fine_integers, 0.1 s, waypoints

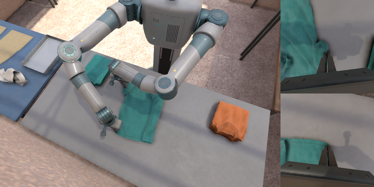R 701 -149 15, 11 7 -99, 0 -100 -7, 4. L 383 -209 16, -3 7 -100, 0 -100 -7, 5. Base. Camera 793 110 979, -37 -18 -91, -32 95 -6
70059,-14865,1522,-30650,72,-1614,377,38289,-20867,1571,-30740,4,488,473,0,0,0

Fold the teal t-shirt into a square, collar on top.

70248,-14801,1922,-31014,-97,-1716,575,38129,-20393,3071,-30678,58,632,604,-11,0,1
